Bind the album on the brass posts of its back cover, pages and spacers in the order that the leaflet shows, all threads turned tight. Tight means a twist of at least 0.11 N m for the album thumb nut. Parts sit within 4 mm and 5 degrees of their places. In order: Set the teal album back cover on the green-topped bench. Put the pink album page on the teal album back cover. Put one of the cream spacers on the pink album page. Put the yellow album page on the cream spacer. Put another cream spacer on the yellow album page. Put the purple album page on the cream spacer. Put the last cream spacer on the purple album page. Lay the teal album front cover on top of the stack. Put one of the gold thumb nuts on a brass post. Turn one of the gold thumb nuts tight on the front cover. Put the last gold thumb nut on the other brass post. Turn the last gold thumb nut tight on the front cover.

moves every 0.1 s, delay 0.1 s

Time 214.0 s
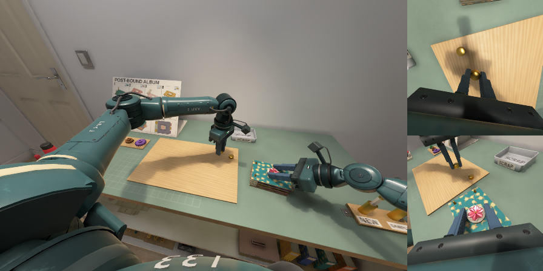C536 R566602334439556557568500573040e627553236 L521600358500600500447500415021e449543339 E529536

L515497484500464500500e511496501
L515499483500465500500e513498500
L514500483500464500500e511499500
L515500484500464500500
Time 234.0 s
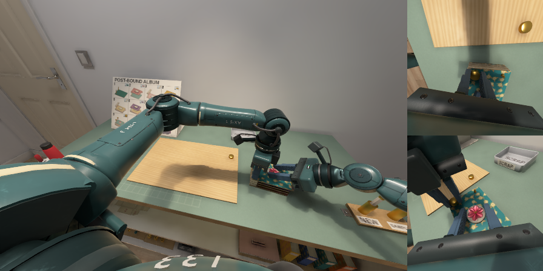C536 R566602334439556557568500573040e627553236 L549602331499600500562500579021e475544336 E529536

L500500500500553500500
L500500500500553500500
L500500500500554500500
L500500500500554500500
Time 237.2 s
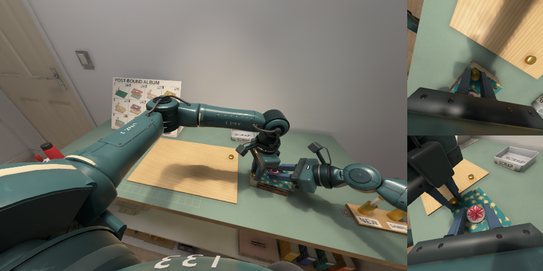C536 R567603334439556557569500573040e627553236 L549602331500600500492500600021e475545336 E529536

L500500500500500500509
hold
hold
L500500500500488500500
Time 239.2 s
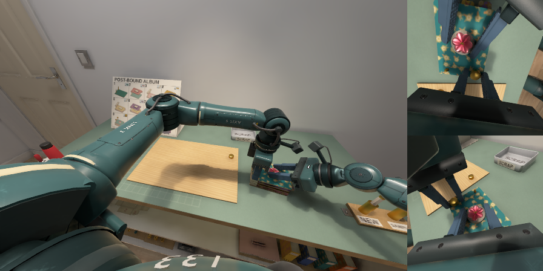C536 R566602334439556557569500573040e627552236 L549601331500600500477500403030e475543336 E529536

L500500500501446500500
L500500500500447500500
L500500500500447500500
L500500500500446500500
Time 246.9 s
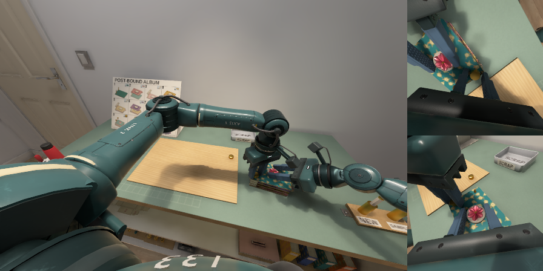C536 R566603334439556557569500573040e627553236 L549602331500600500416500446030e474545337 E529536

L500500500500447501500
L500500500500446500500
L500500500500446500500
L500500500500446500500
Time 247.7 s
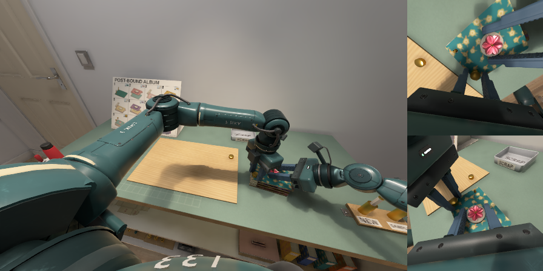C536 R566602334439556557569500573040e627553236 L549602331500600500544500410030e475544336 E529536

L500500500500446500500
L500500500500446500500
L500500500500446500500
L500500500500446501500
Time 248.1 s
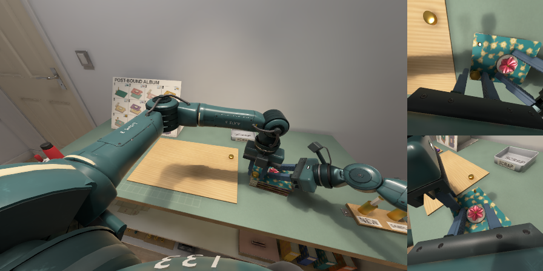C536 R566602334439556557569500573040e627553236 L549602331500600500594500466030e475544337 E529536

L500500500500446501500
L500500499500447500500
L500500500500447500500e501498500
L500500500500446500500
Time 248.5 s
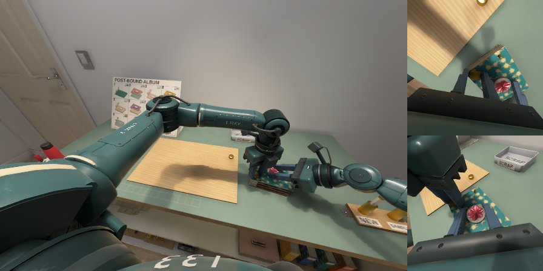C536 R566602334439556557569500573040e627553236 L549602331500600500586500551030e475544337 E529536

L500500500500446500500
L500500500500450500500
L500500500500468501500
hold
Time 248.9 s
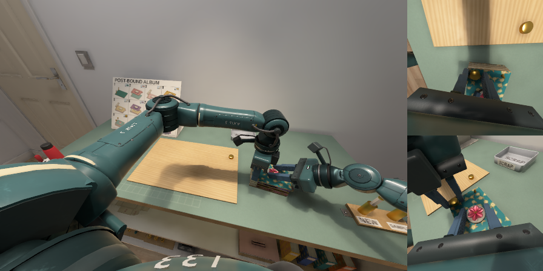C536 R566603334439556557568500573040e627553236 L549602331500600500537500593030e475544336 E529536

L500500500500498500500
hold
L500500500500500500495
hold
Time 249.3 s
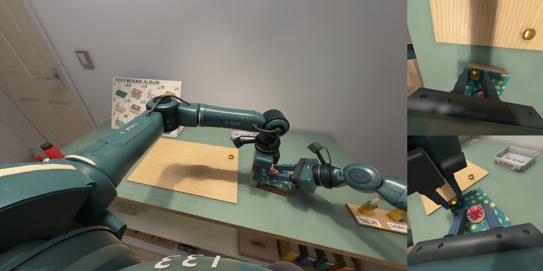C536 R566603334439556557569500573040e627553236 L549602331500600500535500594025e475544336 E529536

L500500500500500500495
hold
L500500500500500500495
hold
L500500500500504500500
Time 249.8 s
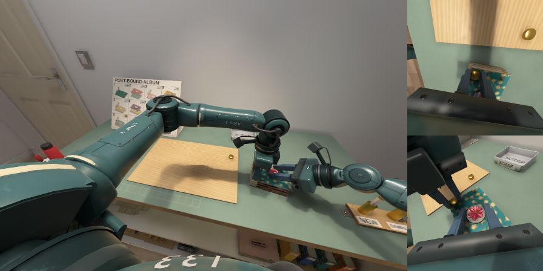C536 R566603334439556557568500573040e627553236 L549602331500600500535500594021e475544336 E529536

L500500500500522500500
L500500500500541500505
L500500500500551500500
L500500500500554500500
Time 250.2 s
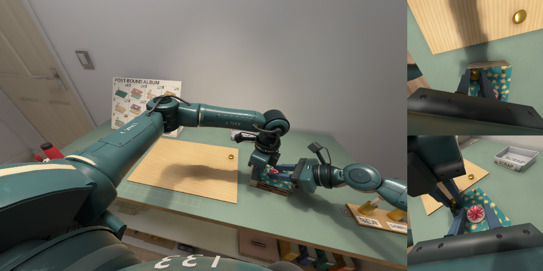C536 R566603334439556557569500573040e627553236 L549603331500600500575500566021e475544336 E529536

L500500500500554500500
L500500500500554500500
L500500500499554500500
L500500500499553500500
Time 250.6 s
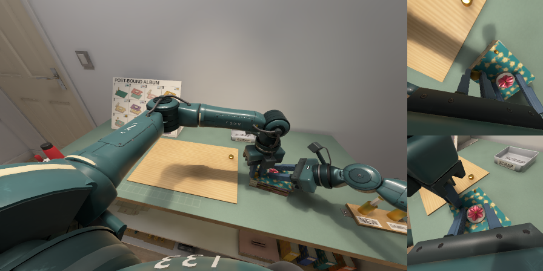C536 R566603334439556557569500573040e627553236 L549603331500600500600500503021e475544336 E529536

L500500500500554500500
L500500500500554499500
L500500500499554499500
L500500500499554500500
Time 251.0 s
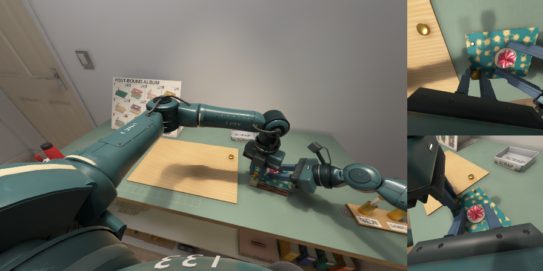C536 R566603334439556557568500573040e627553236 L549603331500600500574500432021e475544336 E529536

L500500500500553500500
L501500500500553499500
L501500500500554499500
L500500500500554500500
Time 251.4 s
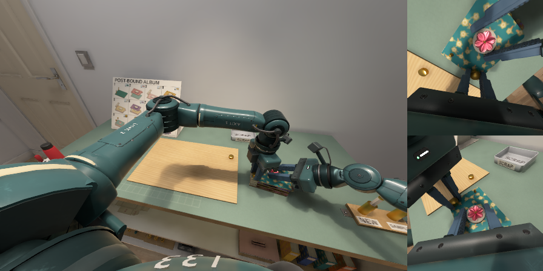C536 R567603334440556557568500573040e627553236 L549603331500600500495500400021e475545337 E529536

L500500500500553500500
L500500500499554500500
L500500500499554500500
L500500500500554500500
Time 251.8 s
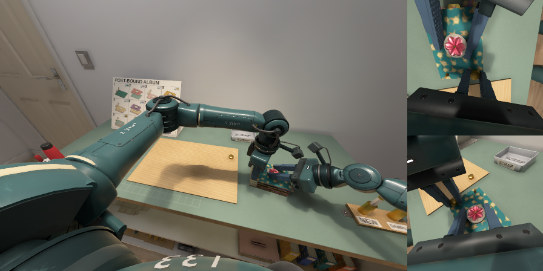C536 R566603334440556557568500573040e627553236 L549603331500600500434500425021e475545337 E529536

L500500500500554500500
L500500500500554500500
L500500499500554500500e501496500
L500500499499553500500
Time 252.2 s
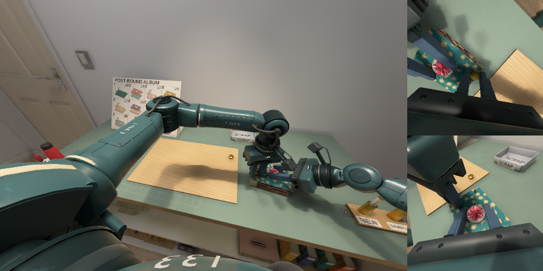C536 R566603334440556557568500573040e627553236 L549603331500600500400500503021e475544336 E529536

L500500500499554500500
R500500501500500500500 L500500500500554500500
L500500500500554500500
L500500500500554500500
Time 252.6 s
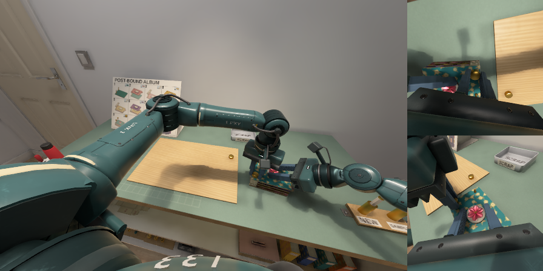C536 R566603334440556557568500573040e627553236 L549603331500600500424500565021e475544337 E529536

L500500500500553500500
L500500500500550500500
L500500500499532500500
L500500500499513500500
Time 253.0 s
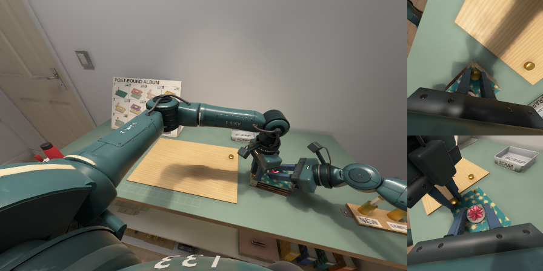C536 R566603334440556557568500573040e627553236 L549603331500600500489500599021e475544336 E529536

hold
hold
L500501500500500500510
L500501500500500500509
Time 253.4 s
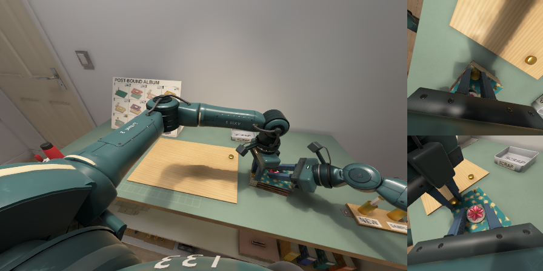C536 R566603334440556557568500573040e627553236 L549603331500600500491500600022e475544337 E529536

R500500500
L500500500
L500500500500496500500
L500500500500478500500
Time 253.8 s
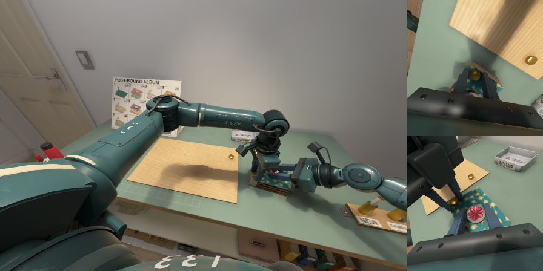C536 R566603334440556557568499573040e627553236 L549603331500600500489500599030e475544336 E529536

L500500500500459500500
L500500500500449500500
L500500500500447500500
L500500500500446500500
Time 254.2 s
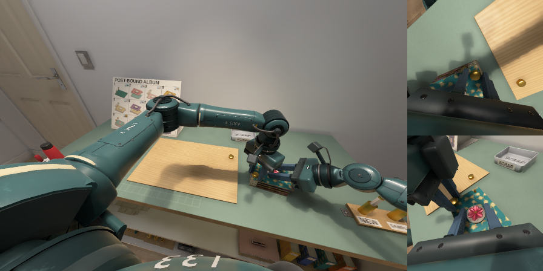C536 R566603334440556557568499573040e627553236 L549603331500600500430500572030e475545337 E529536

L500500500500446500500
L500500500500446501500e500496500
L500500500500447501500
L500499500501447500500
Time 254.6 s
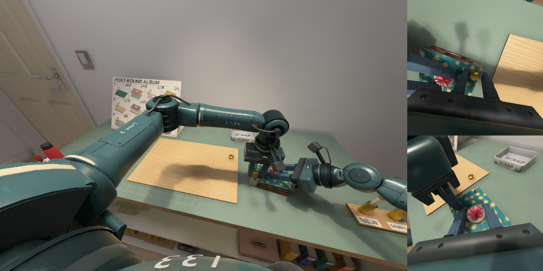C536 R566603334440556557568499573040e627553236 L549603331500600500400500502030e475544336 E529536

L500499500501446500500
L500500500500446500500
L500500500500447500500
L500500500500447500500
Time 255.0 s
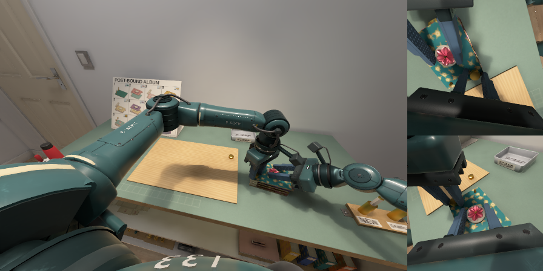C536 R566603334440556557568499573040e627553236 L549603331500600500421500438030e475544336 E529536

L500500500500446500500
L500500500500446500500
L500500500500446500500
L500500500500446500500
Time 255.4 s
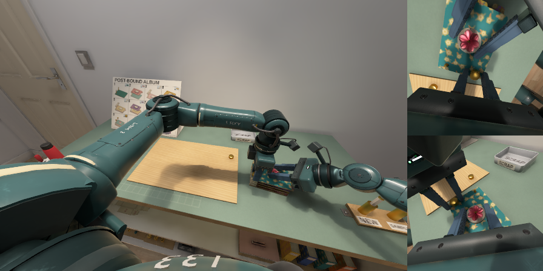C536 R566603334440556557568499573040e627553236 L549603331500600500497500400030e475544337 E529536

L500500500500446500500
L500500500501447501500
L500500500500446501500
L500500500500447500500
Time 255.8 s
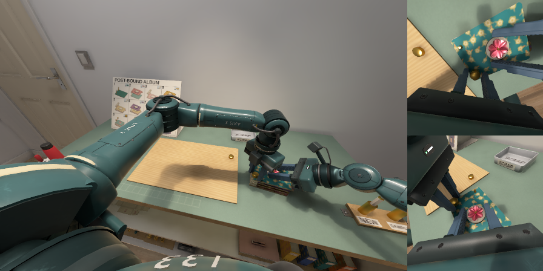C536 R566603334440556557568500573040e627553236 L549602331500600500568500426030e475545336 E529536

L499500500500446500500e500496501
Re500498501 L500500500500446500500
L500500500500446500500
L500500500500446501500
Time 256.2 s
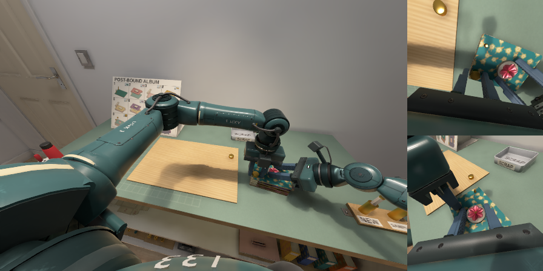C536 R566602334440556557568500573040e627552236 L549602331500600500599500486030e475543337 E529536

L500501500500447501500
L500500500500447500500
L500500500501446500500
L500500500500446501500
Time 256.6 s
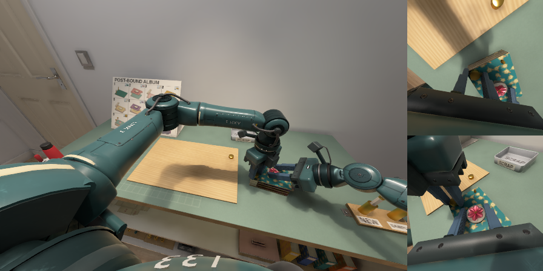C536 R566602334440556557568499573040e627552236 L549602331500600500574500567030e475543337 E529536

L500500500500450501500
L500500500500468500500
hold
hold
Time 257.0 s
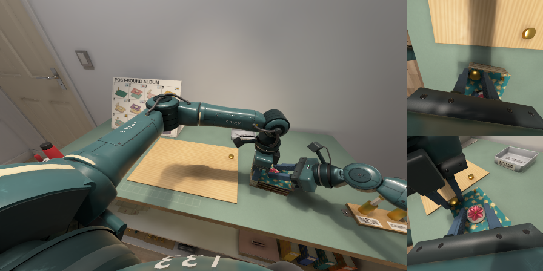C536 R566602334440556557568500573040e627552236 L549602331500600500535500594030e475543336 E529536

L500500500500500500500
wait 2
L500500500500500500495
hold
L500500500500500500495
L500500500500500500495
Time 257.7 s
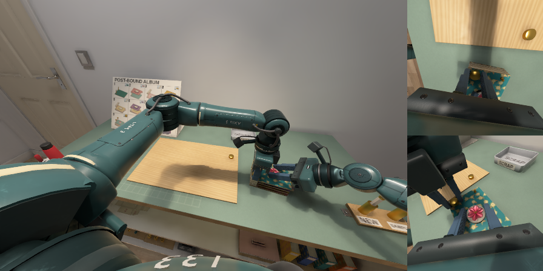C536 R566602334440556557568500573040e627552236 L549602331500600500535500594024e475543336 E529536

hold
L500500500500500500495
hold
L500500500500500500495
L500500500500504500500
L500500500500522500500
